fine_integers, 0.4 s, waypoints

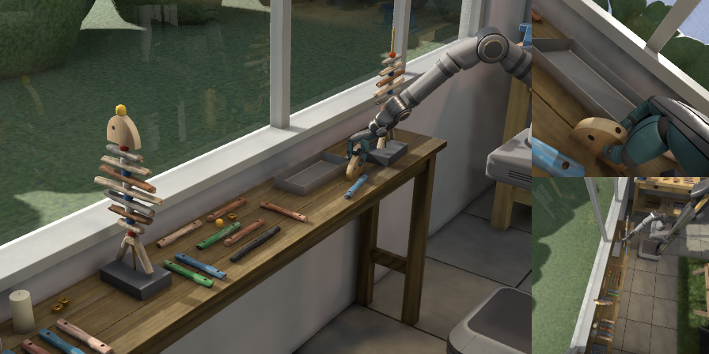R 528 340 45, -2 20 -98, 99 12 0, 7, tips 13 23 105, 14 49 106, 5 36 61. Base. Camera -600 2101 957, 59 -69 -42, -76 -65 0
52827,34015,4547,-19820,-22286,-2085,678,1288,2343,10456,1364,4921,10554,513,3641,6144,0,0,0

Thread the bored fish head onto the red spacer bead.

52619,34762,6807,-19819,-22287,-2088,0,1392,3701,10057,1471,3782,10107,514,3644,5739,6,-1,0
